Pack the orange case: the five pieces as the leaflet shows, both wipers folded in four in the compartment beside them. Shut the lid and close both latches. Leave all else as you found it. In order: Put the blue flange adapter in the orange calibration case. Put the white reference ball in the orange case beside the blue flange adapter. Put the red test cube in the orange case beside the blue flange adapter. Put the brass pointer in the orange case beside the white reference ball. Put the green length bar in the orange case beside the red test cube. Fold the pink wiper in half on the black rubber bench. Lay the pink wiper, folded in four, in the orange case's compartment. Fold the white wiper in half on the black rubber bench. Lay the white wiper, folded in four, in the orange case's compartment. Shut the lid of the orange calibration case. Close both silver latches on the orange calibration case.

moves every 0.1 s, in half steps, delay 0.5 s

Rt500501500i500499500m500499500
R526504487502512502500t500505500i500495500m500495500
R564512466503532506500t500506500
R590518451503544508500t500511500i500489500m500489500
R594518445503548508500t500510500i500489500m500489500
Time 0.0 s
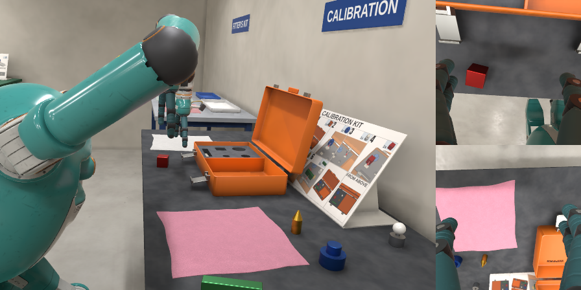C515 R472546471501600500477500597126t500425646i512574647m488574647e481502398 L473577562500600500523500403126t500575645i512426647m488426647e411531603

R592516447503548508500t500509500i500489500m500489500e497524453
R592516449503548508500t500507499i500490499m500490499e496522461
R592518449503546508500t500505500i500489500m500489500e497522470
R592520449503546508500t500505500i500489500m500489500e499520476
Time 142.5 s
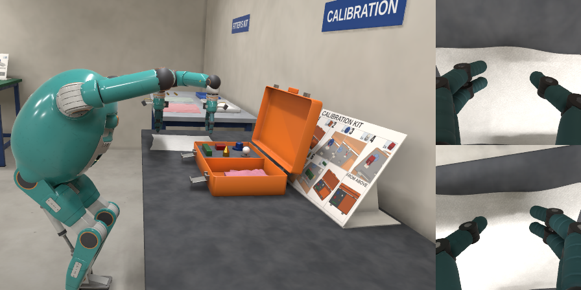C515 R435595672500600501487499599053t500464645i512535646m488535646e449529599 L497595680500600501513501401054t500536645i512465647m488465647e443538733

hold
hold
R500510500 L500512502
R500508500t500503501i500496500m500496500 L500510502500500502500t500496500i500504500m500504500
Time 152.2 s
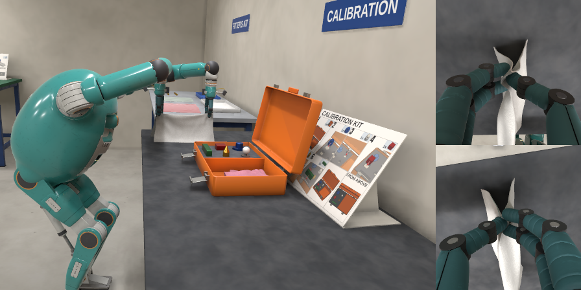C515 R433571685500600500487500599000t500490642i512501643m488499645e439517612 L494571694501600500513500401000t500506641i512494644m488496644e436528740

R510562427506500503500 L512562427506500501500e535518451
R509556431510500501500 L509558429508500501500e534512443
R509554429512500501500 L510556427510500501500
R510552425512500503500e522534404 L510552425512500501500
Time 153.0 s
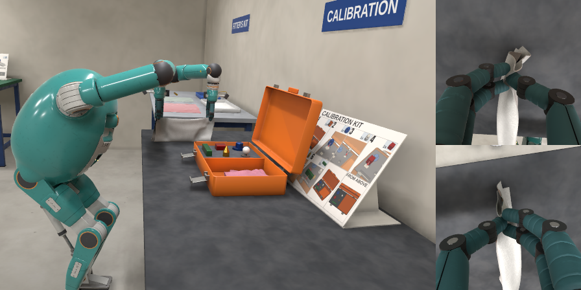C515 R436580666499599510487490599000t500490642i512501643m488499645e451525585 L497581675499600510513510401000t500506641i512494644m488496644e447531722

R507542452512500503500 L507542450514500501500
R507544454512500501500 L507546452512500501500
R506534464510500501500 L504534464510500501500
R502516484 L500516484
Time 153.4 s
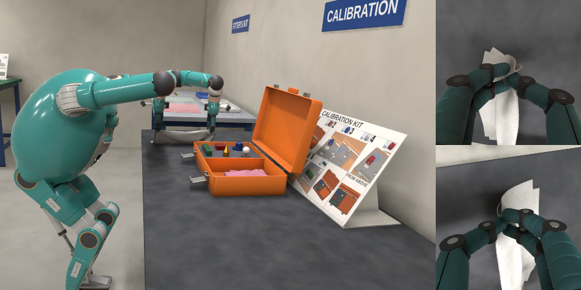C515 R438591651497598521487479597000t500490642i512501643m488499645e453532564 L499592660497598520512520403000t500506641i512494644m488496644e453536704

hold
hold
R500500500500500500500
hold
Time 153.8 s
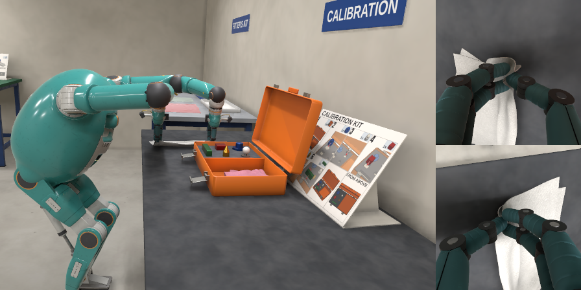C515 R439600641496596529488470595000t500490642i512501643m488499645e450540549 L500601649496595530512530405000t500506641i512494644m488496643e455541689

hold
hold
Rt500521488i500488493m500482489 Lt500482490i500518491m500514493
Rt500508496i500501499m500498497 Lt500495498i500505497m500502498
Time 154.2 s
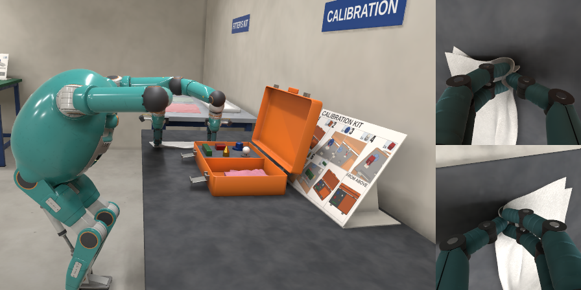C515 R439601640496595530488469594000t500490642i512501643m488499645e450541549 L500602648496595531512531406000t500506641i512494644m488496643e455541688

Rt500493502i500516503m500517501 Lt500512503i500489501m500487502
Rt500487503i500521504m500524502 Lt500518505i500483502m500482503
Rt500484504i500522504m500525502 Lt500520505i500482502m500481503
Rt500490502i500512501m500514501 Lt500511503i500489502m500489502
Ri500504500m500505500 Lt500504500i500496500m500496500
hold
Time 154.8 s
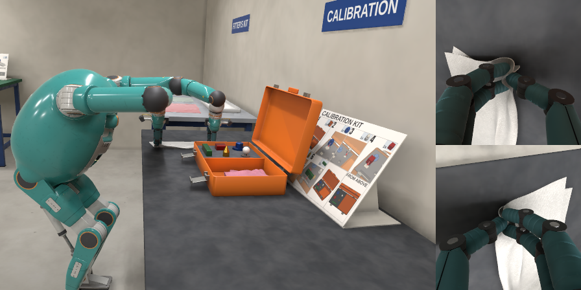C515 R439602640496595530488469594000t500490642i512501643m488499645e450541548 L500602648496595531512531406000t500506641i512494645m488495644e455541688

R500484502490500499500t500492500i500508500m500508500 L502484502490500499500t500508500i500492500m500492500
R500458504470500495500t500491500i500509500 L502456504470500497500t500509500i500491500m500491500
R503440508461492492500 L497438512461492492500
R509440509463478492500t500494500i500507500m500507500 L488438519463478492500t500506500i500493500m500493500
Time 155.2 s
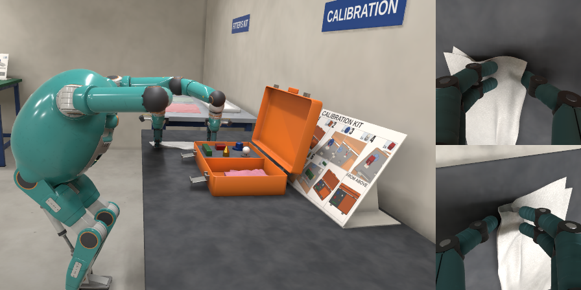C515 R439602640496595530488469594029t500476646i512523647m488523646e450541548 L500602648496595531512531406029t500524646i512478646m488477647e455541688

R516452506474466495500t500496500 L482450516472466495500t500504500
R520466504486458497500m500503500 L478464516486458497500
R522476504496454498500e499490514 L476474518496454500500
R521480506500454500500e500496504 L476480520500454500500
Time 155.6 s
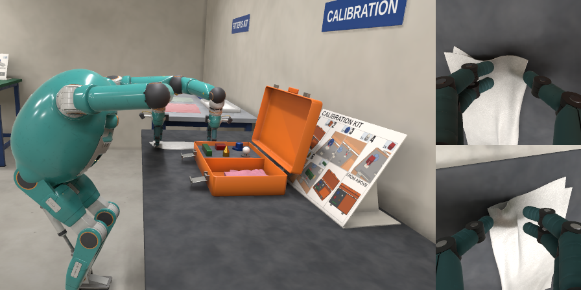C515 R439597640497598521488479597041t500470646i512528646m488528646e451536554 L501598648497598521512521403040t500530646i512472647m488472646e455539695

R524482504500454500500e500498502 L476482520500452500500
R524484504500452498500 L474482519500452502500
R526484505500452498500 L472484521500454502500
R528488505500452500500 L467486523500452500500
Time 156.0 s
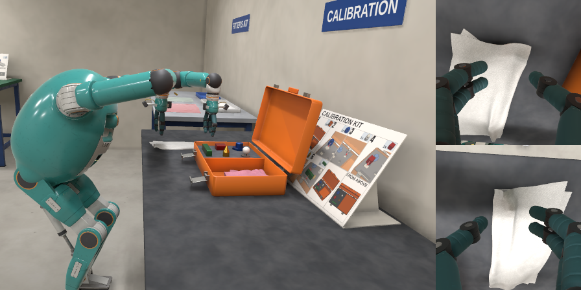C515 R443586641500600500461500592053t500465645i512534646m488534646e451526567 L496586652501600500539500408053t500535646i512466646m488466646e451534713

R531492507500452500500 L465490527500452500500
R535494508500452500500 L461494530502454502500
R539498508502452500500 L456496532502452502500
R541500508502454498500e501504508 L454498533500452500500
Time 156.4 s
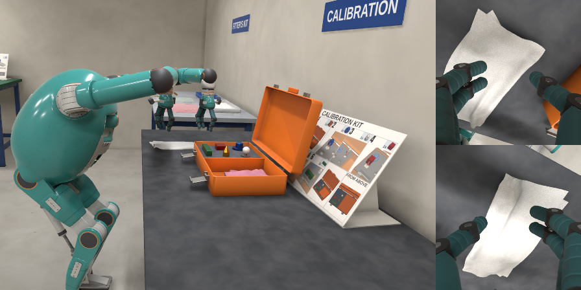C515 R448582642500600500431500572053t500464645i512534646m488534646e452527568 L490582656500600500569500428053t500536646i512466646m488465646e448531720

R541500508500454498500 L454500533500454500500e469488545
R541500508500452498500 L452500535500452502500e467486543
R541500508500452498500 L454498535500452502500e466484541
R542502506500452500500 L454502535500454502500
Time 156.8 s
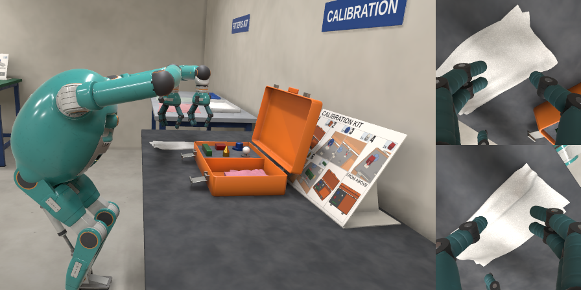C515 R455580643499600500410499543053t500464645i512534646m488534646e453530570 L482580663500600500590500457053t500536646i512466646m488465646e443529729

R532500505500464500500 L465498527500464500500
R514502503500482500500 L483500512500482500500
hold
hold
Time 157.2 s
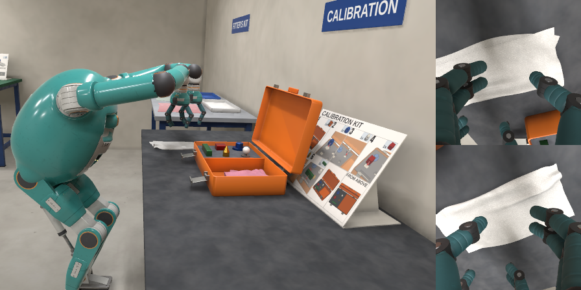C515 R463580645500600500401500513053t500464645i512534646m488534646e453530572 L473580669501600500599499487053t500536646i512466646m488465646e438527736

hold
L499532494484500502500
L495564485468498503500
L494578483461498504500
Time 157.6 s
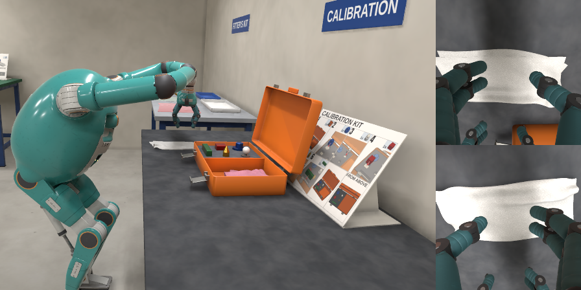C515 R470580646499600500401499487053t500464645i512534646m488534646e453532575 L466580675501600500599499513053t500536646i512466646m488465646e432525743

L496574483462498502500
L497566488470498501500
L497554492482500500500
L499540490
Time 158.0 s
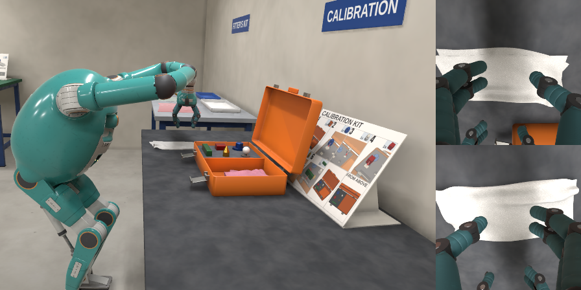C515 R470580646499600500401499487053t500464645i512534646m488534646e453532574 L465585673499600491599502513053t500536646i512466646m488465646e430530747

L501526486498500500500
L504512480
L504502476
Re500500502 L502486482e514490485
